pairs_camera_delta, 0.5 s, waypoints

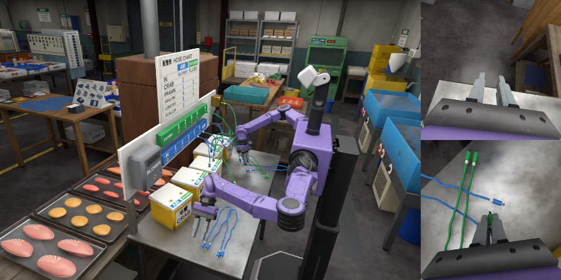R 247 148 1755, 19 97 13, -80 23 -56, 12. L -46 377 1009, -26 94 -21, -93 -18 32, 28. Base. Camera 929, 3 -90 -43

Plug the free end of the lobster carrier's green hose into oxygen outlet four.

R: position x=+31 y=-142 z=-145 rotation rx=-5.8 ry=+20.2 rz=+13.0 grip=-12 | L: position x=+1 y=+0 z=+0 | base forward=+0 left=+0 turn_left=+0.0
